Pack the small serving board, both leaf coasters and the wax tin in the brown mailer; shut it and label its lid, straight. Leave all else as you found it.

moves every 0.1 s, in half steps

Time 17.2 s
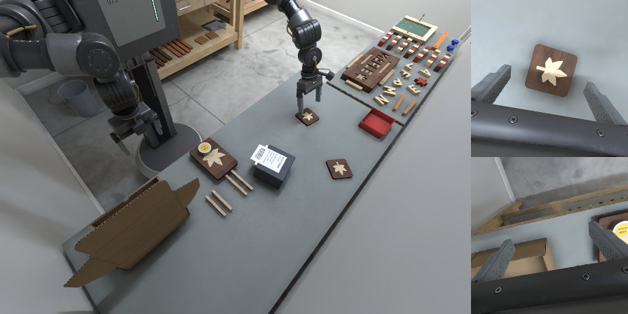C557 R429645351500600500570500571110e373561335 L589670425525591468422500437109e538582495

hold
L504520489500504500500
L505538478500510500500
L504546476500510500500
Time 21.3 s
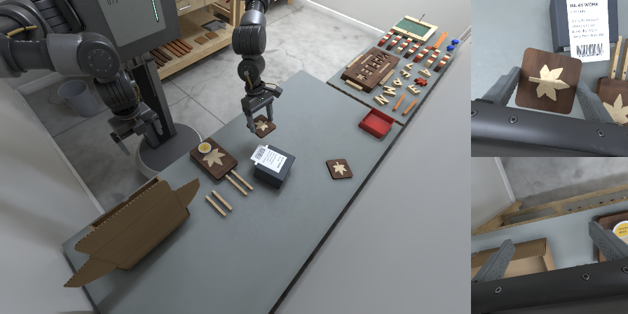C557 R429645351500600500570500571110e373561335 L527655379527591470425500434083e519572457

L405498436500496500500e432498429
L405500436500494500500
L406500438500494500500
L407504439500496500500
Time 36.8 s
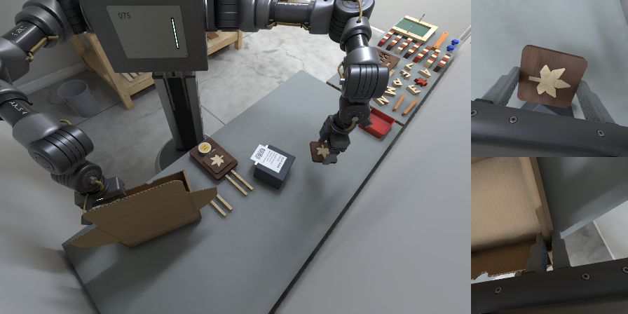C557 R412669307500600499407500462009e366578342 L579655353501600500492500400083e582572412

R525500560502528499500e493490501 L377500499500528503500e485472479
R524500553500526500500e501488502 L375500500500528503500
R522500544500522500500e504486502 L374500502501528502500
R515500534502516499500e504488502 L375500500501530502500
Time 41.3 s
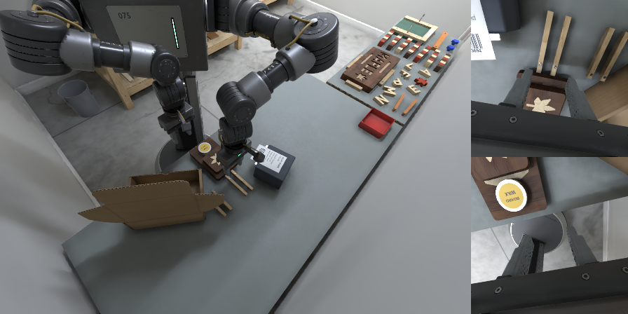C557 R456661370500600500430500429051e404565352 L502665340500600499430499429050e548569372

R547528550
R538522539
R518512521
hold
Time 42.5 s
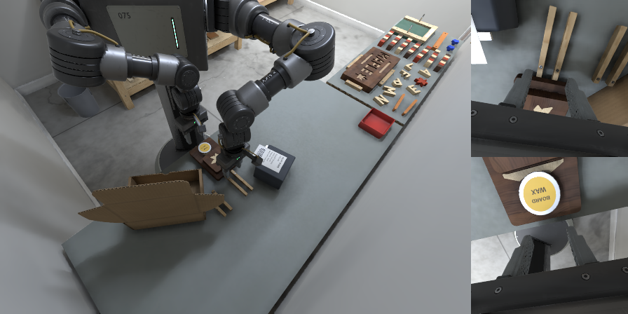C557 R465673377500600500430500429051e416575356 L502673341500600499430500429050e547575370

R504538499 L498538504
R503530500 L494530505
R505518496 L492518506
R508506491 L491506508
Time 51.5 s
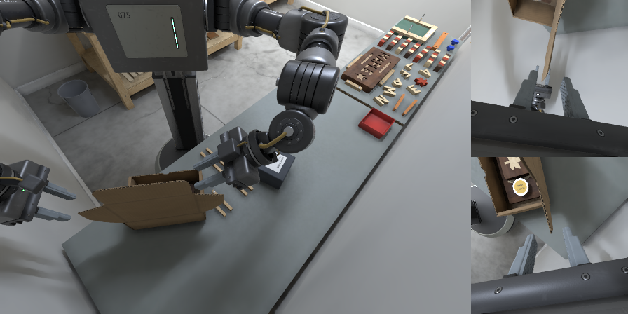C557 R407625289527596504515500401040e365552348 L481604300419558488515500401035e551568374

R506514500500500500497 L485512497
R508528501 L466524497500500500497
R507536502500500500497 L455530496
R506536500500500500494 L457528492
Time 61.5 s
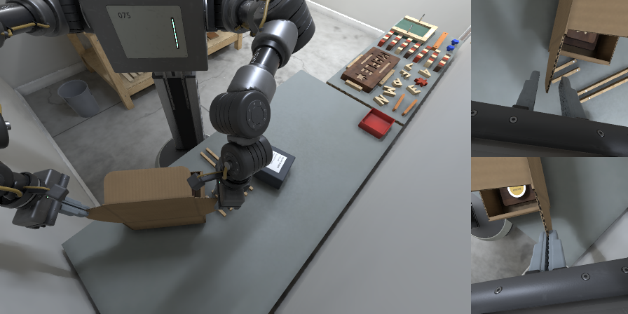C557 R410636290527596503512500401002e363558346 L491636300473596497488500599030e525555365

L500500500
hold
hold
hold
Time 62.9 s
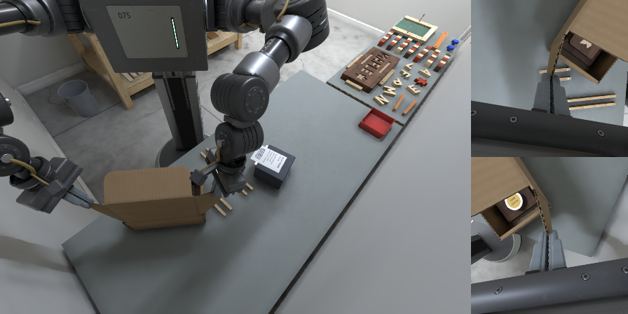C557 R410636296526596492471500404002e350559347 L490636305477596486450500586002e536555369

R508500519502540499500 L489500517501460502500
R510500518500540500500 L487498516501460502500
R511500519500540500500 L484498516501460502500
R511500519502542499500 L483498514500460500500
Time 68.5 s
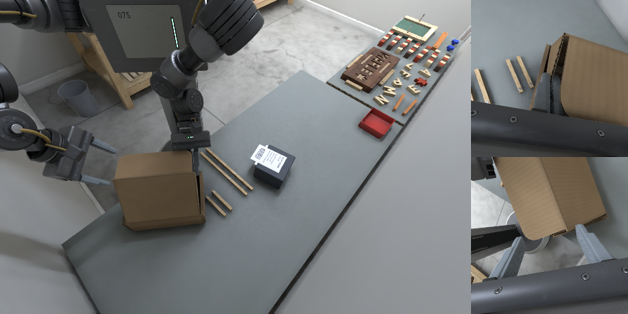C557 R422626317538590519495523403075e356549350 L473648324511566426402497482002e498553361

R590524495529474504500
R568524500521480503500
R542526507510490502500
R520528512
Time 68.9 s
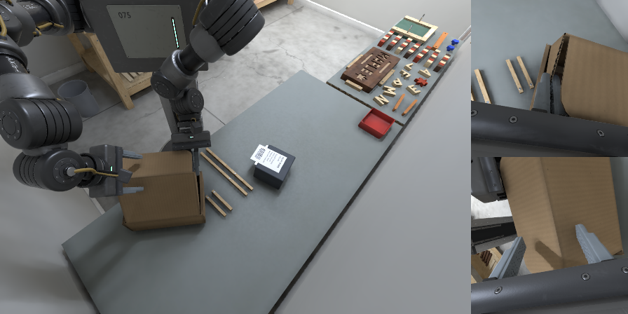C557 R439631316530585542510541410075e384557348 L473648324511566426402497483002e498553361

R505518509
hold
L500500500
hold
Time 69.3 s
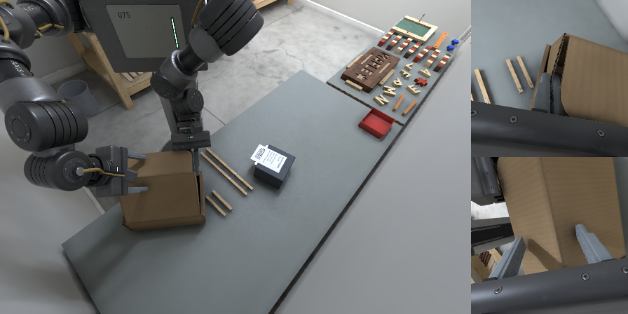C557 R440634317530585542511541409075e383558347 L473648324511566425402497483002e498553361

R500502500503500500500
hold
hold
hold
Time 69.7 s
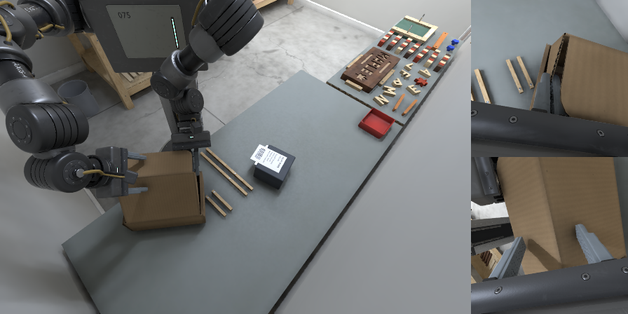C557 R440634317530585543511542410075e384558347 L473648324511566425402497483002e498553361

L500500500501500502511
L500500503501500502523
hold
L500502506504500502518
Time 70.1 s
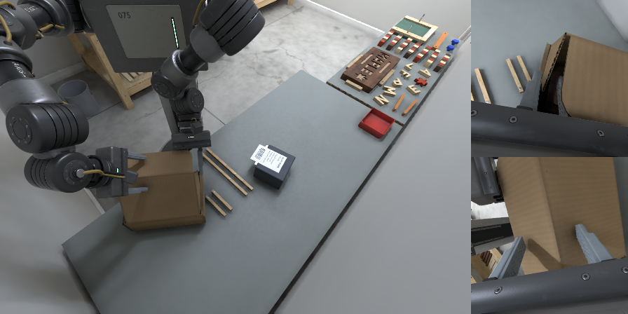C557 R440634317530585543511542410075e384558347 L473648324510566426402496483028e498553361

L497506521513500503500
L500508537522500505500
L522508542525500505500
L551504536522502505500
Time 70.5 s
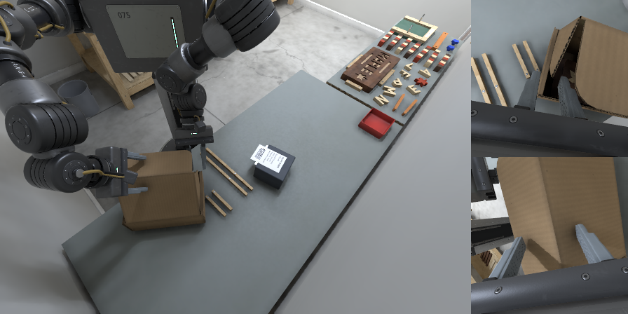C557 R440634317530585543511542410075e384558347 L476650331509576436402496482028e506551362

L580502527518502503500
R501502502498500501500 L592500514514500504521
R501502502496500501500 L572502471518502509500
R501504502493498504497 L538504427523506515540e618530544
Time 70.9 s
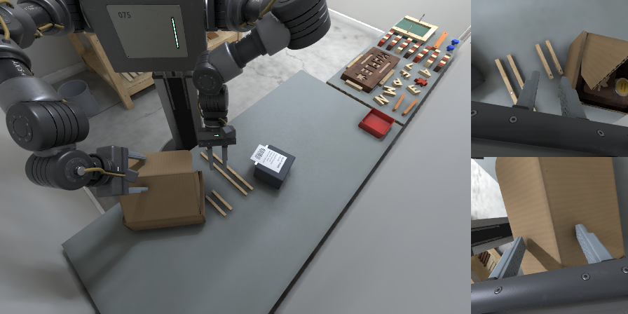C557 R440634317529586541511540409076e383558347 L491650329504584446402494483038e534553369

R500506500490498503500 L521502401527510519540
R498506501490498503500 L516498395526510522540
R498504501490498503500 L518498396526510522533
R498504501490498503500 L513500400526510522536
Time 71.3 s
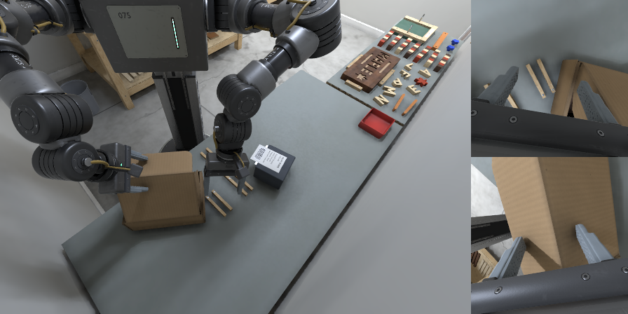C557 R440635317527590536511534407075e382556348 L494650311490592461402484487088e545560373

R498504501490498503500 L499506412525508521500
R498504501490498503494 L477508423524508519500
R498504501490498503500 L450514440520506515500
R498504501490498503500 L429520455515504508500
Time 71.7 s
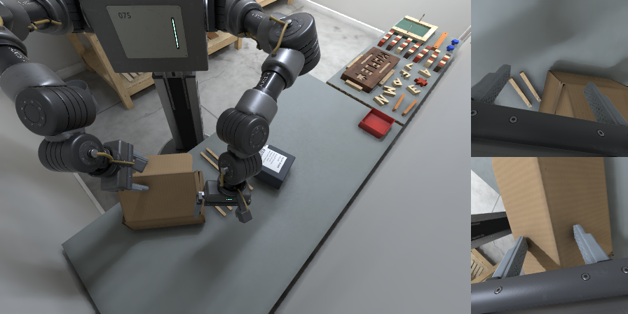C557 R440636317524593529511527404069e382554349 L491652295476595479404473489110e533567364

R498504501490500503500 L409528469514504507500
R500504500490500503500 L399530475512504508500
R500504500490500503500 L394530479512504508500
R500504500490498503497 L402528480511504507500
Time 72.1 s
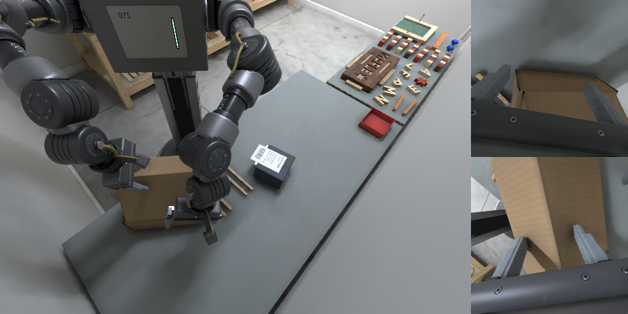C557 R440637317521595522511520403069e381552349 L468659289469595490406468489110e512575356

R500504500491498502500 L436518489
R500502500 L475506495
L493502498500500500500e483514499
R501502502497500503500 L469518497505502503500e442538496
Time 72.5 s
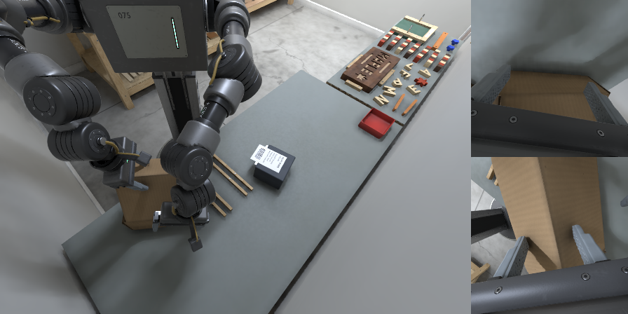C557 R440637317520596518512516402067e381551350 L462661288468594493406467489110e501580354

R501504502494500502500 L446530495507502505500e412554495
L454522495505502503500e426540499
R497502500497500500500 Le460522502
R500500500498500501497 L498502501e476516502
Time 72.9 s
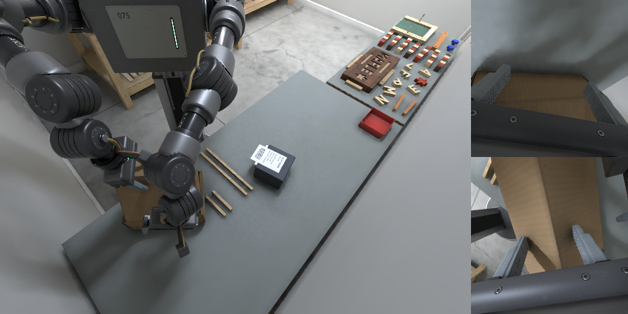C557 R440637317519597516512514402067e381550350 L454664287466594496407466489110e487588354

R503502500496500501500 L501520510e497518500
R503502500491498502500 L494540518e511524501
L495540525e534520497
R500502500497500503495 L494520524e544506500
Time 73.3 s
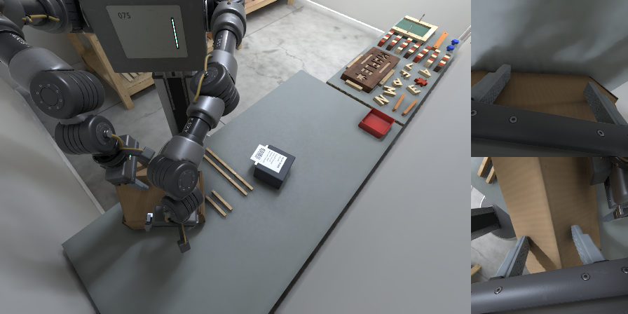C557 R440637317518598512512510401064e381549350 L454670290466594496407466489110e489592354

R500506500487500506500 L499504514e536496499
R500510500472500510495 Le514496501
R500512500463500512500 L500498503
R500512500462502511495
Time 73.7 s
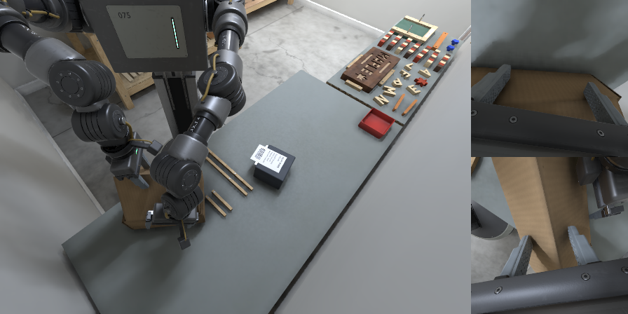C557 R440639317511599496512495401054e382546352 L453671292466594496407466489110e494591354

R502514499462502511500
R500516500462502508497e530482517
R500520503463502505500e528486515
R500522506467502501500
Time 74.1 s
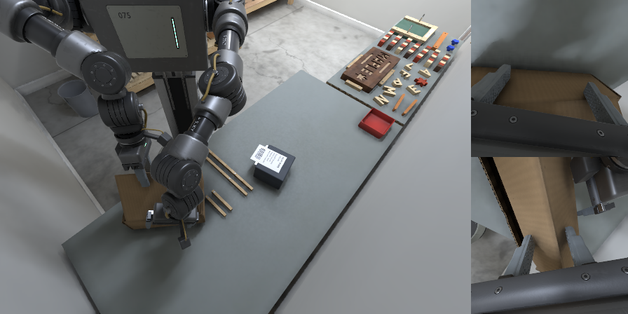C557 R440642318505594467511467406047e387542355 L454671292466594496407466489110e494591354

R498524507476502499500
R499528508486500499504e508520491
R498534510493500501500e504526486
R498536510497500500508
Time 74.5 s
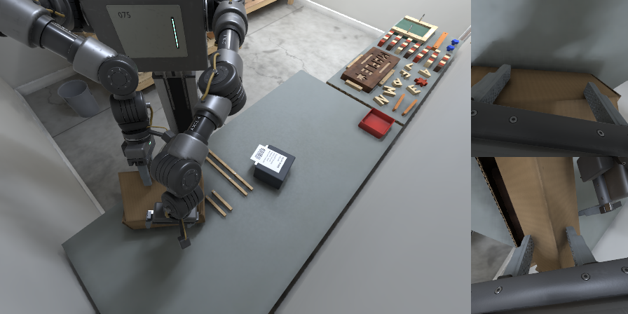C557 R440648320505591458511457410056e389545355 L453671292466594496407466489110e494591354

R498536507
R499534508501500502505
R498536507503500500500
R498534507506500500500e498532486
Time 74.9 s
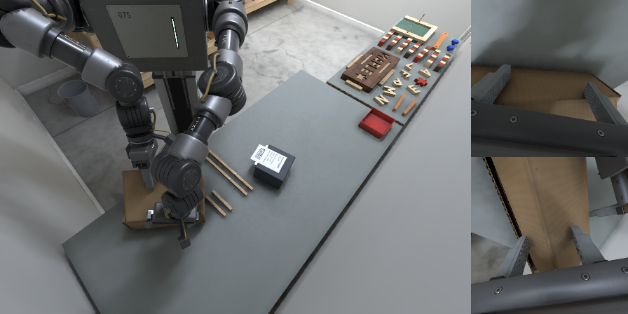C557 R440653322505590458511457410063e391549353 L453671292466594496407466489110e494591354

R497528505513500503500e483536480
R498520504521500503500e480530483
R498514504528500502500
R498514507531500503500
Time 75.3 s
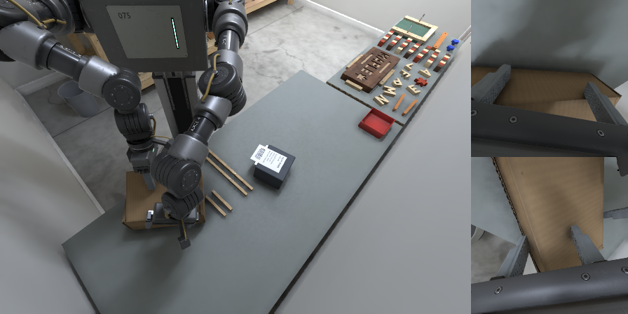C557 R440656323504595468511468406062e388554350 L453671292466594496407466489110e494591354

R499516508531500506500
R499520508529500504510
R498522510523500502500
R497524513514500501518
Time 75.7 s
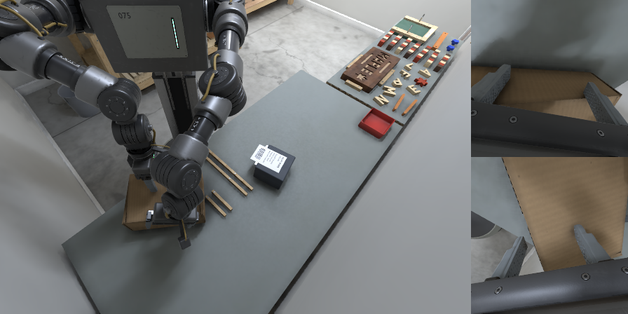C557 R439660325502599487512487402078e387558348 L454671292466594496407466489110e494591354

R497522513508500501500
R499522511508500501500
R499516508
hold
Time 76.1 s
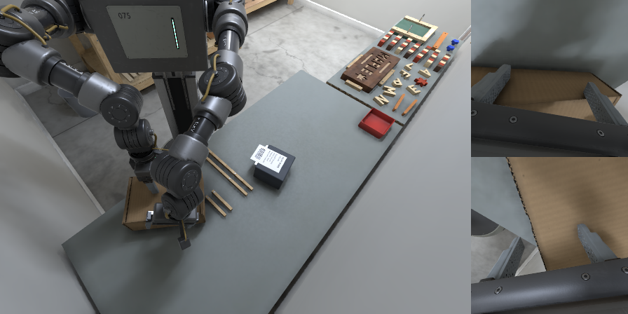C557 R439664327501600491512491401080e388561347 L453671292466594496407466489110e494591354

hold
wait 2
R500464497498500501490 L501472492
R499426493496500501480 L503440485
R501404489493500498500 L501406486
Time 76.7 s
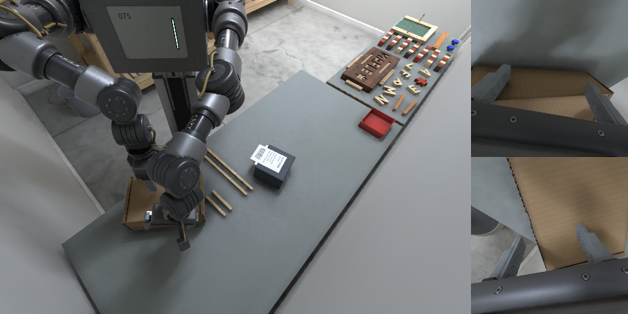C557 R439659326501599490512490401076e387556349 L454667290466594496407466489110e492588354

R501410492493500498500 L499398493
R500442494 L500430497
R500480497 L500476500
L502500499
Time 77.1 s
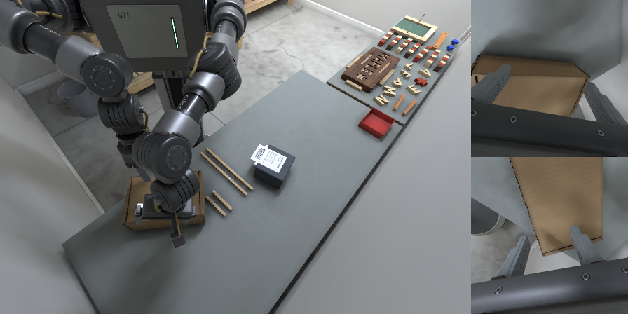C557 R439644325502599486512486402060e385548352 L454651290466594496407466489110e490579355

hold
R500500500
B496500502
B487500508
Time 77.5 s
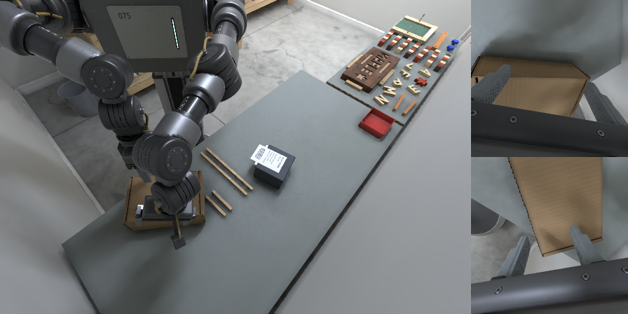C557 R439645325502599486512486402060e385548353 L454651289466594496407466489110e489579355

B473499521
R501496507 B460498536
L506492510 B450497546
B443496550
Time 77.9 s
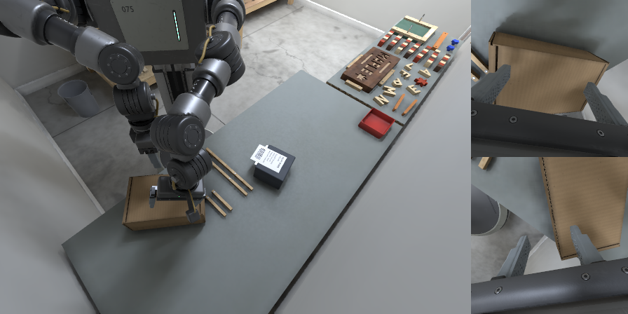C557 R443645337503599487516487402060e390548366 L459652302466594496407466485110e494579375

R502494512 B441496550
L497498503 B440495548
B444495544
B449496537
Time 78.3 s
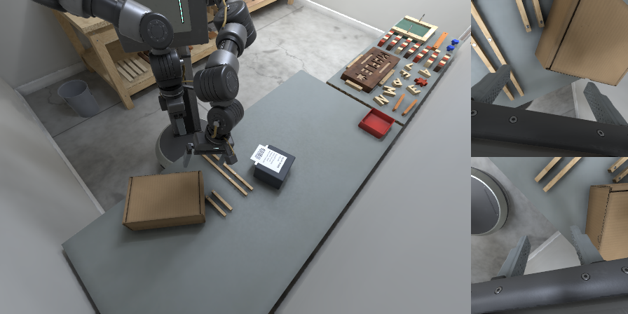C557 R458644371504599487531486406060e400548387 L480651339467594490411466471110e502579410

B461497526
B472497519
B486497508
R499506490 L498506491
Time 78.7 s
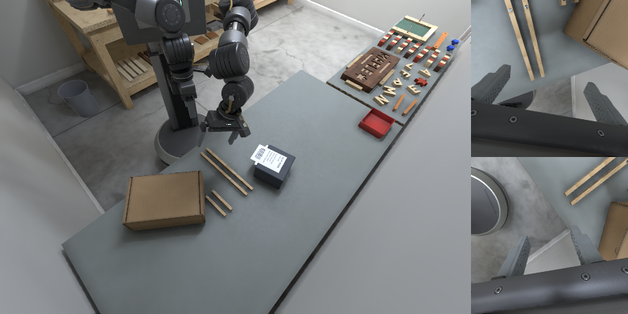C557 R463644387505599486537485408060e403548398 L486650356468594487413465465110e503579428

R498506488 L497508490
hold
hold
hold
